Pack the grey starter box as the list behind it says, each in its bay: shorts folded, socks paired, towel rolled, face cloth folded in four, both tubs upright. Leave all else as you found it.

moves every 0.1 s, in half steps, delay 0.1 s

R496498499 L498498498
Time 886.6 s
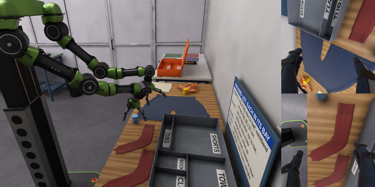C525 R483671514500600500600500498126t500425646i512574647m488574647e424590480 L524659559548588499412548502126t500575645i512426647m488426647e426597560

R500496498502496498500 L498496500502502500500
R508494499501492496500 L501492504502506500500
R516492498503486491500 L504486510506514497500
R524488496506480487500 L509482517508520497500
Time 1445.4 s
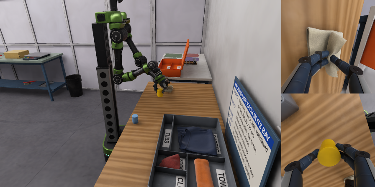C525 R536664608499600500421500561039t500472645i512527646m488529646e445641641 L564700710516576562520435574001t500512645i512494646m488495646e496624712

hold
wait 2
L497500505
hold
hold
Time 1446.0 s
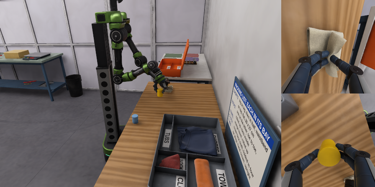C525 R536664608499600500421500561039t500472645i512527646m488529646e445641641 L564701711516577562520436574001t500512645i512494646m488495646e496624712

hold
L498498500488500502500t500477487i500519490
L498498498475500506500t500485492i500511494m500510495
L495502497465500510500t500501498i500494499m500493499
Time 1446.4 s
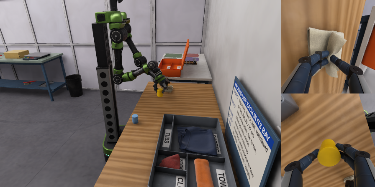C525 R536664608499600500421500561039t500472645i512527646m488529646e445641641 L564701710515581557521441578001t500513645i512494646m488495646e493627715

L495506495463500510500t500512500i500482500m500482500
L495510493461500510500t500514501i500481500m500480500
L494512489461500510500t500514502i500483501m500483501
L496508486461500510500t500506501i500493500m500492501
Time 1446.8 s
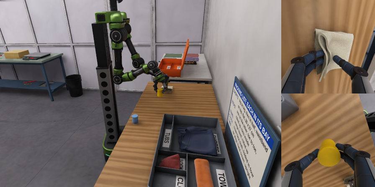C525 R536664608500600500421500561039t500472645i512527646m488529646e445641641 L563703708509593536524462590031t500525645i512476646m488477646e489632723

Rt500519495 L493506483463500510500i500498500m500498500
L493502481463500510500t500499500i500501500m500501500
L492500477461500510500m500501500
L492496475461500510500
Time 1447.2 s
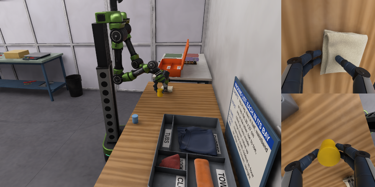C525 R536664608499600500421500561039t500471645i512527646m488529646e445641641 L562704704503599514525486596035t500526645i512475646m488475646e486634727

L490494475461500510500
L492492475463500508500
L492490477467500507500
L492488475475500506500
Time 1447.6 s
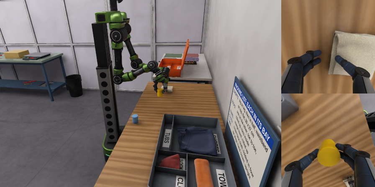C525 R536664608499600500421500561039t500471645i512526646m488529646e445641641 L561703699498600491525509596034t500526645i512475646m488475646e484636731

L492486475483500505500
L490478475
Ri500487496m500481494 L492466477
L494450487502500500500
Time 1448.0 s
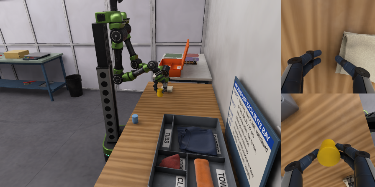C525 R536664608499600500421500561039t500471645i512527646m488529646e445641640 L559699694496599484525517595034t500526645i512475646m488475646e484636731

L498438502508500499500
L505432530512500496500
L512434549514500496500
L509456545
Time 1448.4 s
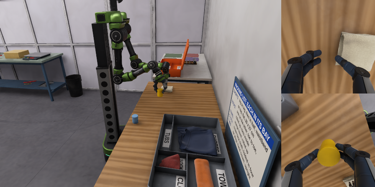C525 R536664608499600500421500561039t500471645i512526646m488529646e445641641 L560688697498599489526511596034t500526645i512475646m488475646e484636731

L504478526
hold
hold
hold
hold
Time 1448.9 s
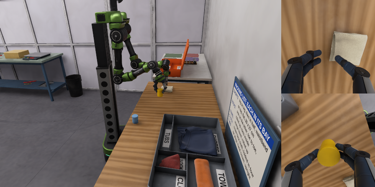C525 R536664608499600500421500561039t500471645i512526646m488529646e445641641 L561685700498600491525509596034t500526645i512475646m488475646e484636732

L500502512
L504506524498500500500
L508510539496500501500
L512512551494498501500
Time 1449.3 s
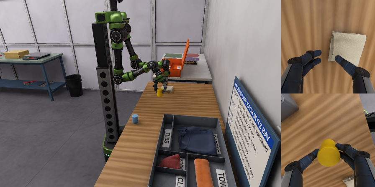C525 R536664608500600500421500561039t500471645i512526646m488529646e445641641 L562686704497600490526510596034t500526645i512475646m488475646e483636733

L514514563494498501500
L517516568492500501500
L515518572492500501500
L516518574492500501500
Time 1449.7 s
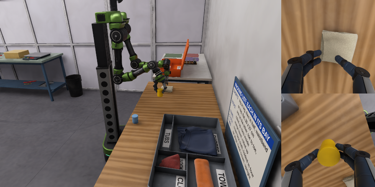C525 R536664608500600500421500561039t500471645i512526646m488529646e445641641 L565689715496599486525515596034t500526645i512475646m488475646e482637738

L516518574492498501500
L517520572492498501500
L514528565492498501500
L512538553494500501500
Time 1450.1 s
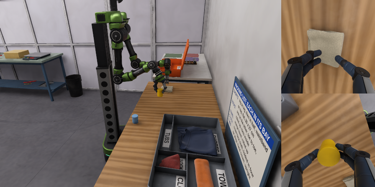C525 R536664608500600500421500561039t500471645i512526646m488529646e445641641 L568693728495598481524520595034t500526645i512475646m488475646e483637742

L507548533
L502552516
L499548504
L498538500
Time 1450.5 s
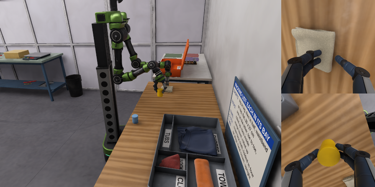C525 R536664608500600500421500561039t500471645i512526646m488529646e445641641 L569702732495598479524522595034t500526645i512475646m488475646e483637743

L498528500
L498520500
L498514500
L498510500
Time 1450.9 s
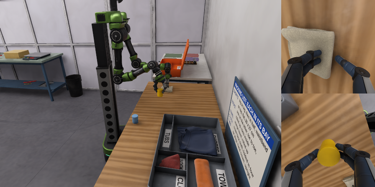C525 R536664608500600500421500561039t500471645i512526646m488529646e445641641 L569707732495598479524521595034t500526645i512475646m488475646e484637743

hold
L498504500
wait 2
L498504498496500503500t500495500i500504500m500504500
L498504498490500504500
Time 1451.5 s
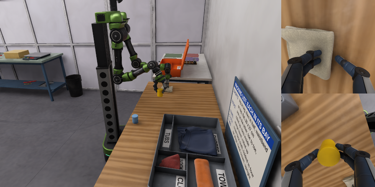C525 R536664608500600500421500561039t500471645i512526646m488529646e445641640 L569707732495598479524522595034t500526645i512475646m488475646e484637743

L497504496488500504500i500504500m500504500
L497504496488500502500t500496500i500504500m500504500
L495504495488498502500t500496500i500504500m500504500
L495504495486498504500t500496500i500504500m500504500
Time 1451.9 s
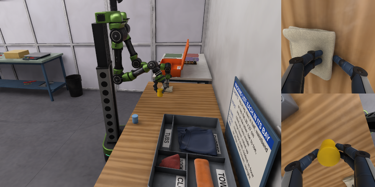C525 R536664608500600500421500561039t500471645i512526646m488529646e445641640 L569707731493596473524528593024t500520645i512479646m488479646e484637744

L495504495485500504500t500496500i500504500m500504500
L497504494483500505500t500496501i500504501m500504501
L495504495483500505500i500504501m500504501
L495504495483500505500t500496500i500504500m500504500
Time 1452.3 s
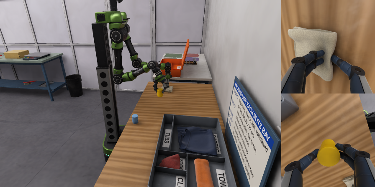C525 R536664608500600500421500561039t500471645i512526646m488529646e445641640 L569707730491593463522538590014t500515645i512483647m488483647e485637745

Lt500495500i500506500m500505500
L496504499492500501500t500495500i500506500m500506500
Lt500495500
Lt500501500i500508499m500507499
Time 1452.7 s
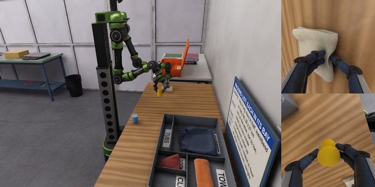C525 R536664608500600500421500561039t500471645i512526646m488529646e445641641 L569707730489590457522544587009t500512646i512486648m488486648e486637746

Li500503499m500508499
Lt500498499i500504498m500504498
Lt500488496i500511496m500510496
Lt500479490i500518492m500517492
Lt500473485i500523489m500522489
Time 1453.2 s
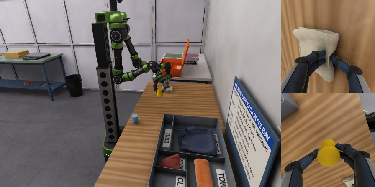C525 R536664608500600500421500561039t500471645i512526646m488529646e445641640 L569707729490589457522545587006t500511646i512487648m488488647e486637746

hold
Lt500477487
L496502501
L496496499
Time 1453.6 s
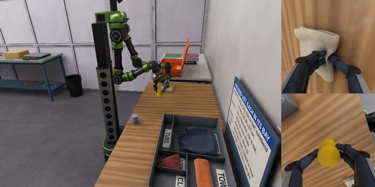C525 R536664608500600500421500561039t500471645i512526646m488529646e445641640 L569707729489589456522545587003t500508644i512488647m488489647e486637746

L495486497502500500500
L495472495504500499500
L495462493
L495456491
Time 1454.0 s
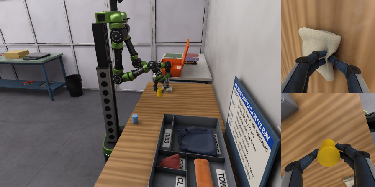C525 R536664608499600500421500561039t500471645i512526646m488529646e445641640 L569703728490590458522543587002t500507644i512489647m488489647e485637745

L496454490502500500500
L497458492
L497466494
L497480496
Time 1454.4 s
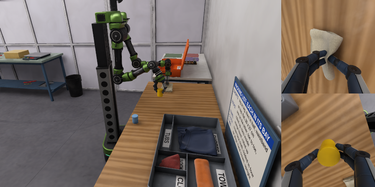C525 R536664608500600500421500561039t500471645i512526646m488529646e445641641 L568696727490591459522542588001t500507644i512489647m488489647e484637745

hold
hold
hold
L497486492500502500500
L493470483500506500500
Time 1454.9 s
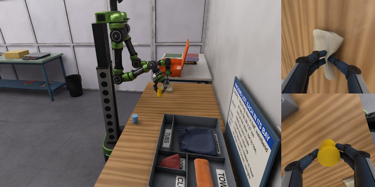C525 R536664608499600500421500561039t500471645i512526646m488529646e445641641 L568695727490591459522543588001t500507644i512489647m488489647e484637745

L491450471500510500500
L490436461502514500500
L489426457502520500500
L487424455502526500500
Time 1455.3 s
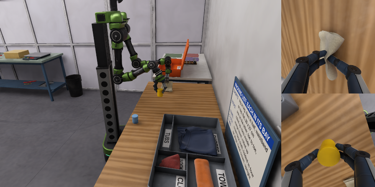C525 R536664608499600500421500561039t500471645i512526646m488529646e445641641 L567686721487591460528542587001t500507644i512489647m488489646e485637743

L486434464504532497500
L487446472505534495500
L488454478507536495500m500519491
L489456479507536495500
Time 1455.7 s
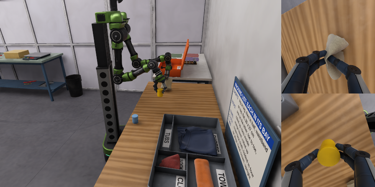C525 R536664608499600500421500561039t500471645i512526646m488529646e445641640 L565675715482592466545539581001t500507644i512489647m488490646e485636740

L489458479507538495500
L489458481507538495500
L489460481507538495500
L489462481505536495500
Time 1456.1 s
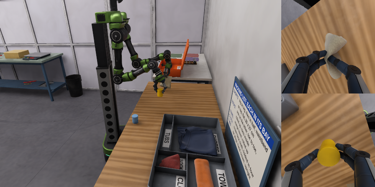C525 R536664608499600500421500561039t500471645i512526646m488529646e445641640 L563667711478594475563533570000t500507644i512489647m488491646e486636738

L487466484505536495500
L488468486503538495500
L488470486503538493500
L488472488501538494500
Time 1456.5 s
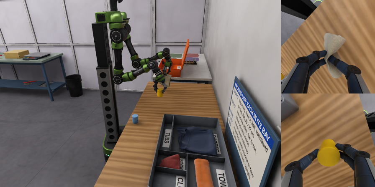C525 R536664608499600500421500561039t500471645i512526646m488529646e445641640 L561661709476596484579529555000t500507644i512489647m488491646e486636737

L488472488501538494500
L486472486501538496500
L488470486503538493500
L488472488503536493500
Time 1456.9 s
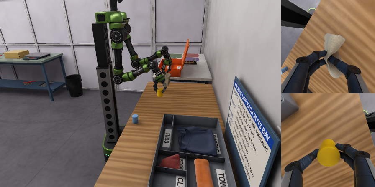C525 R536664608499600500421500561039t500471645i512526646m488529646e445641640 L559657706477597490590525535000t500507644i512489647m488491646e485636736

L488472488501534494500
L488476490501532496500
L491480491502526498500
L493484495502520498500
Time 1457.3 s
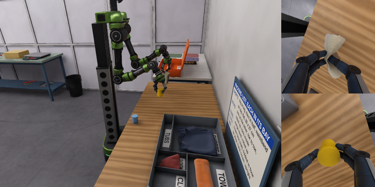C525 R536664608499600500421500561039t500471645i512526646m488529646e445641640 L558652704479598496596522516000t500507644i512489647m488491646e484636735

L495490497500512498500
hold
hold
hold
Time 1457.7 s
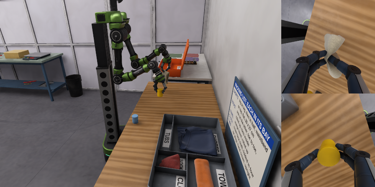C525 R536664608499600500421500561039t500471645i512526646m488529646e445641640 L557651703479598498597521509000t500507644i512489647m488491646e484636735

hold
hold
hold
hold
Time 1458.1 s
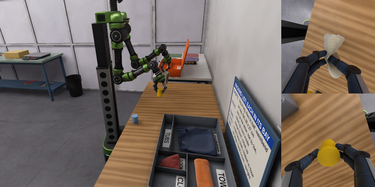C525 R536664608500600500421500561039t500471645i512526646m488529646e445641641 L557651703479598498597521509000t500507644i512489647m488491646e484636735

hold
hold
hold
hold
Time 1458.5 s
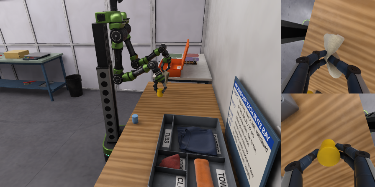C525 R536664608499600500421500561039t500471645i512526646m488529646e445641640 L557651703479598498597521509000t500507644i512489647m488491646e484636735

hold
hold
B500498500
B501493499
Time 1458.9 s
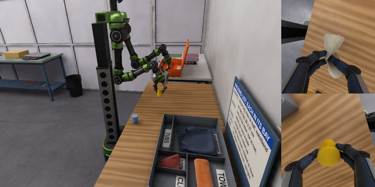C525 R536664608499600500421500561039t500471645i512526646m488529646e445641640 L557651703479598498597521509000t500507644i512489647m488491646e484636734

B502488497
B502482496
B503477496
B504471495
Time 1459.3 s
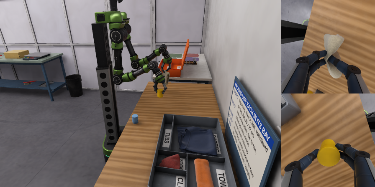C525 R536664602499600499421500562039t500471645i512526646m488529646e446641633 L558651697479598498597521509000t500507644i512489647m488491646e486636727

B504466494
B505462493
B505458492
R498500498 B506453491
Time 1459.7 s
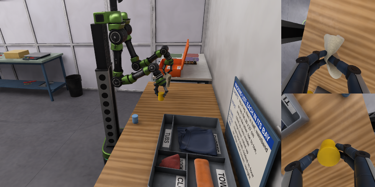C525 R536664584500600500422500563039t500471645i512526646m488529646e446641616 L560651678479598498598521507000t500507644i512489647m488491646e488636709

B506449490
B507446490
B507443489
B507440489
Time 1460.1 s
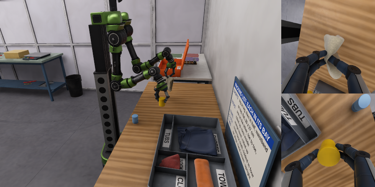C525 R535664558499600500424500565039t500471645i512526646m488529646e446641592 L562651652479598499598521504000t500507644i512489647m488491646e491636684

B507437488
B508435488
B508434488
B508433487
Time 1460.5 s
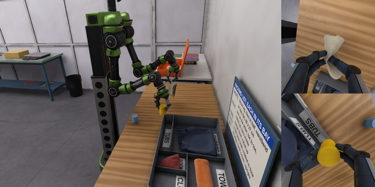C525 R533664526500600500427500568039t500471645i512526646m488529646e445641563 L563651619479598500598521500000t500507644i512489647m488491646e493636653

B508432487
B509431487
B509431487
B508432487
